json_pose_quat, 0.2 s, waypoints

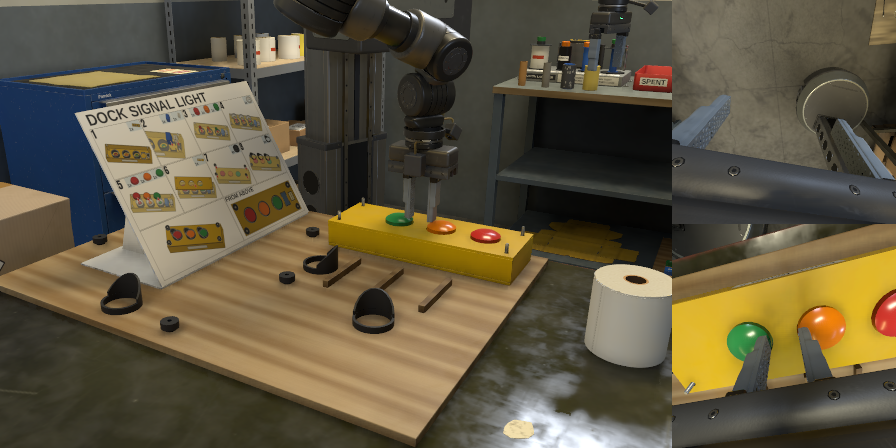R 385 -263 85, 0 0 -100, 95 31 0, 32. L 322 462 283, 0 0 -100, 0 -100 0, 110. Base. Camera 1095 -1083 458, -71 62 -34, 66 75 0
{"right": {"position": [0.385, -0.263, 0.085], "rotation": [0.001, -0.589, -0.808, 0.001], "gripper": 0.032}, "left": {"position": [0.322, 0.462, 0.283], "rotation": [0.000, 1.000, 0.000, 0.000], "gripper": 0.110}, "base": [0.000, 0.000, 0.000]}

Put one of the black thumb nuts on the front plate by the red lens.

{"right": {"position": [0.385, -0.264, 0.085], "gripper": 0.035}, "left": {"position": [0.321, 0.462, 0.284]}}
